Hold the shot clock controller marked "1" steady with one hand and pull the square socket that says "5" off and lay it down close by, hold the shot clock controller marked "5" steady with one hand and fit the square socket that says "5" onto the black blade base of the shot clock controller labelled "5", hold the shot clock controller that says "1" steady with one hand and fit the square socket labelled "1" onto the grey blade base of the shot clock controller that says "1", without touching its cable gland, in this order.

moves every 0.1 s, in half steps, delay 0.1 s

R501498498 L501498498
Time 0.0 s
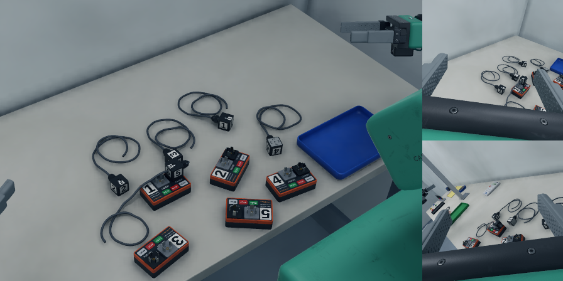C543 R569665502400507504507543590110e665715436 L421663403529507596596503471110e447723299

R495502496501498498500 L506502502
R486506492504496495500 L513506509499504502500
R468514486507492490500 L525516523495508504500
R451524479512486487500 L539526538492510504500
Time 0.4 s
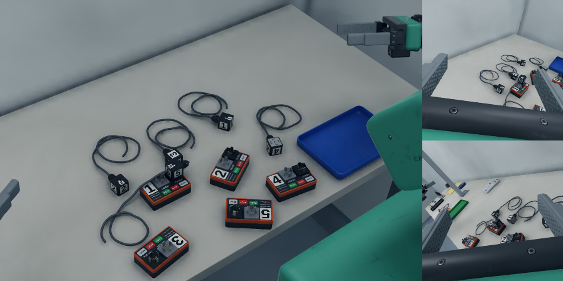C543 R566666501401510502506541591110e664715437 L423664405531508595595503469110e447724299

R436532475516482482500 L552536551491512506500
R429536472517480477500 L559540558490516507500
R425538470518478476500 L562544561488516509500e500502544
R424540469518478476500 L562544561488516509500
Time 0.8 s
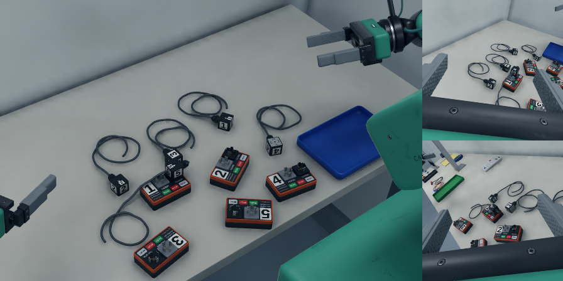C543 R551674496404525490498530595110e661711445 L435673417540517590591505459110e447723304

R424540469518478476500 L563542559490516507500
R424538469519478477460e436488547 L563542559488516506460
R424538472519478477460e426492543 L563544559487516508460
R424540472518478476460 L562544561488518509460
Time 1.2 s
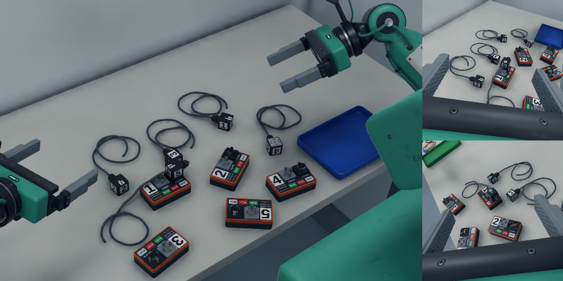C543 R534683490412544479486518597091e650707455 L449683431549527583585505448096e447724315

R425540470518478476461 L561546559488518509500
R427540471518478476500 L562546558487516508500e512498561
R429540472519478477500 L561546555490516507500e515498563
R429542472519478477500 L561548555490516507500e515496561
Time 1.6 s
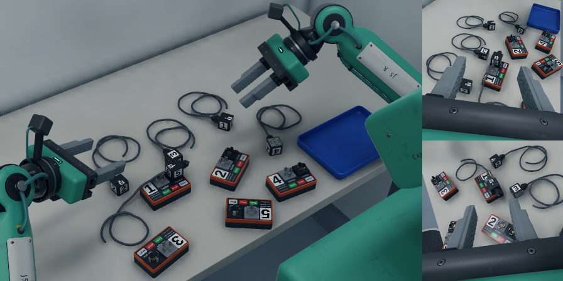C543 R517693484427562472471509595041e633704464 L463693445558538572577505436067e448722328

R431544472518478476500 L560550554488516509500e515494561
R434546471518478476500 L558554553488516509500
R440554473519478477500 L553560546487516508500
R446560475519478477500 L550566540488516509500
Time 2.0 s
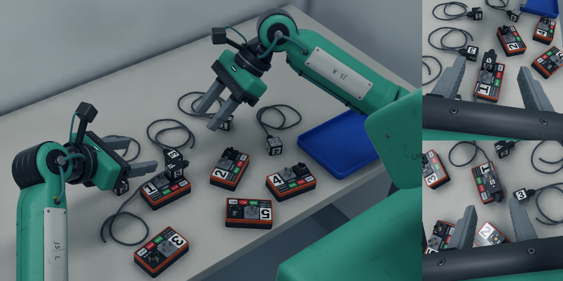C543 R502704479445578470456503590041e614701469 L476706458564547561568503426067e452721341

R458558476517480480500 L542566531490514507500
R470554480516484482500 L533562519491512506500
R482542487511488485500 L523544512495508504500
R492524491506494492500 L514526505498504503500
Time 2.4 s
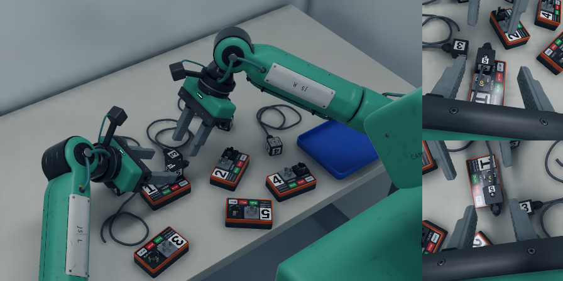C543 R493717474462588474444500583041e601698469 L484720464567555550559500420067e455720349

R496510495504496498500 L506512502498502503500
hold
R501498498500500500500 L501500498500500500500
hold
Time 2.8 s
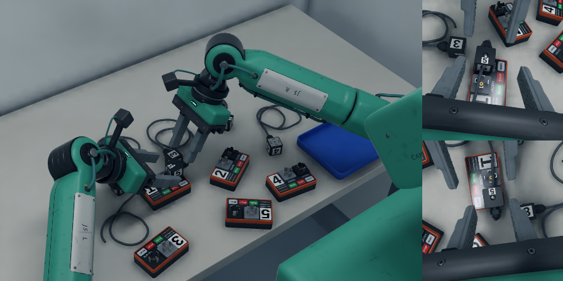C543 R492720474464590474441500581041e598698469 L485723465567556548558500419067e456720350

L500498497
hold
hold
R501496496 L500496497
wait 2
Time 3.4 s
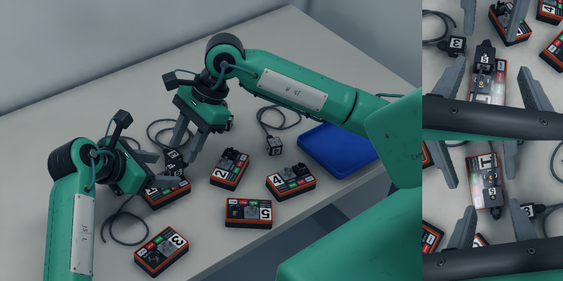C543 R492719473464590474442500581041e598698469 L485723465567556548558500419067e456720350

hold
R501500498 L504502498
R500504497 L507508500
R497510498 L511518505e517508507
R494512495 L516528509
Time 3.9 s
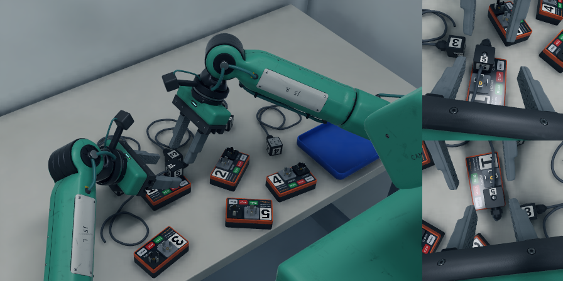C543 R492720473464590474442500581041e598698469 L486724465567556548558500419067e456721350

R494516495 L516536509500498500500
R493518492 L516538509
R493518492 L514532505
R493518492500502500500 L509522502
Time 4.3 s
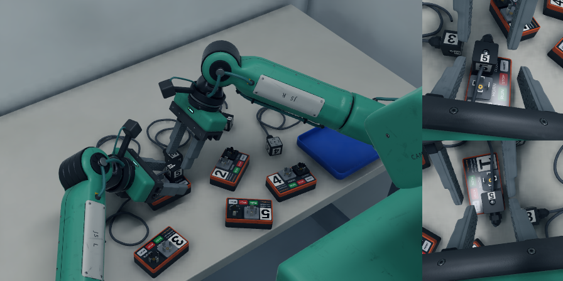C543 R490724472464590474442500581041e597700467 L489732468567556549559500419067e461723351

R493518492e490514490 L504512501
R493516492 L502504501500500500460
R494512495 L500500500500500500460
R497508498 L500498497500500500460
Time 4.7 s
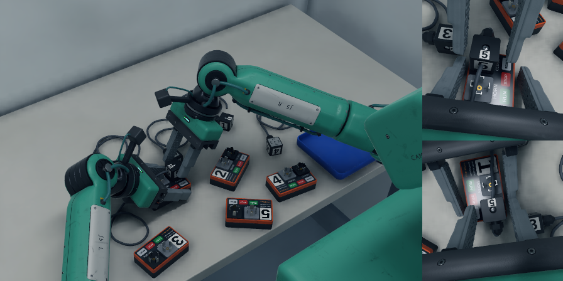C543 R489728471464590474442500582041e596702466 L490735468567556549559500419061e462724351

R500504497 L500498497500500500490
L501498498500500500490
R500498497500500500460 L501498498500500500490
hold
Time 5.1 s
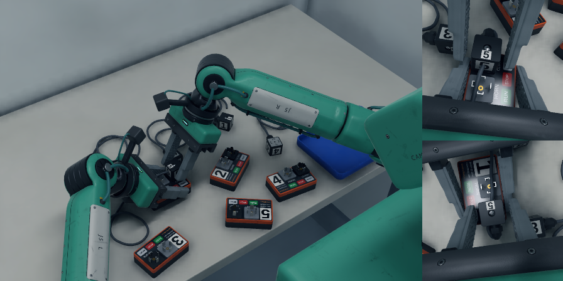C543 R488730471464590475442500582041e596702466 L490735468567556549559500419055e462724351

R501498498
hold
L501500498
L501502498
L501504498
L501506498
L501508498
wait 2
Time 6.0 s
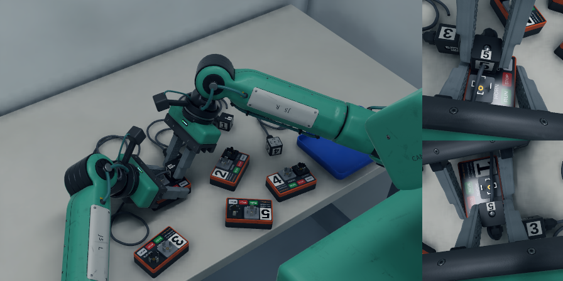C543 R488730471464590474442500582028e595702466 L490735468567556549559500419055e461724351

hold
R501494498
R501490498
R501484498
R501476498
R501470498
R501464498
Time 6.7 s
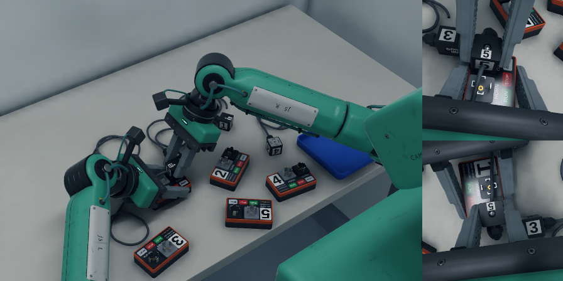C543 R488729471465590475443500582028e595702466 L490735468568554549559501419055e462724351

R501468498 L500514497496498502500
R500478500
R500496500
R500500500
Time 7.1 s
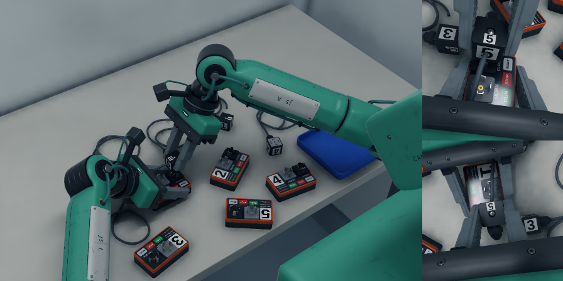C543 R488724471464590474442500582028e595700467 L490735468567555549559500419055e462724351

hold
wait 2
L500508497
R501498498500502500500
R504498495500506500500
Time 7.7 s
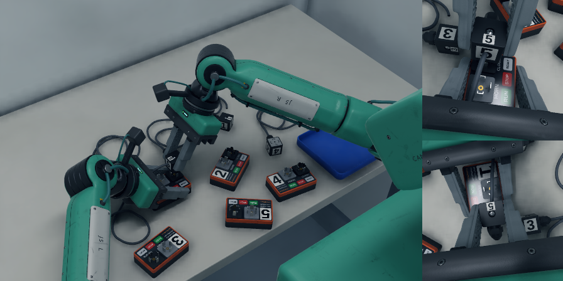C543 R488724471464590474442500582028e595700467 L490735468567555549559500419055e462724351

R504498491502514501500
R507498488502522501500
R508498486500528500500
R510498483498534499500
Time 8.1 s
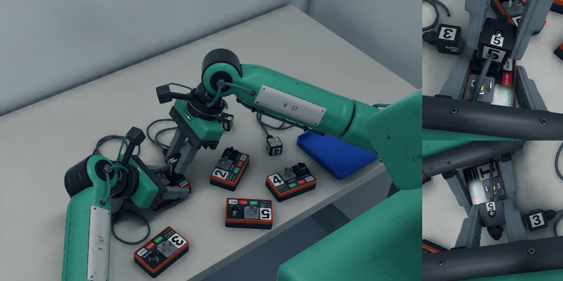C543 R490724469461590480454499589028e598702466 L490735468567555549559500419055e462724351

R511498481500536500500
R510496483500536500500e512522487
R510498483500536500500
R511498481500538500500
